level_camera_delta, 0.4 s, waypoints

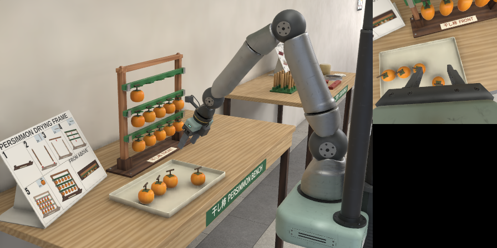R 1 551 1557, -41 85 33, 64 1 77, 63. Base. Camera 714, 0 29 96, 100 0 0

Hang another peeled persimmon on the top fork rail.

R561582451498516497500 B500500500
